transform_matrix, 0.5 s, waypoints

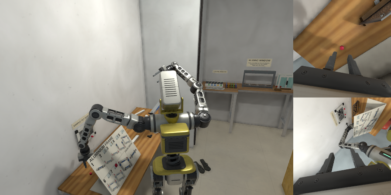R 423 64 633, -47 81 -34, -28 -51 -82, 50. L 51 637 91, 0 0 -100, 27 -96 0, 34. Base. Camera -997 162 1061, 92 0 -39, -3 -100 -6
right matrix: 0.838 -0.278 -0.470 0.423 0.288 -0.506 0.813 0.064 -0.464 -0.817 -0.344 0.633; gripper: 0.050
left matrix: 0.963 0.270 0.001 0.051 0.270 -0.963 -0.004 0.637 0.000 0.004 -1.000 0.091; gripper: 0.034
base: 0.000 0.000 0.000

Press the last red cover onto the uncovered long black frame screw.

right matrix: 0.837 -0.280 -0.471 0.423 0.289 -0.505 0.814 0.064 -0.465 -0.817 -0.341 0.632
left matrix: 0.960 0.281 0.001 0.051 0.281 -0.960 0.003 0.637 0.002 -0.003 -1.000 0.051
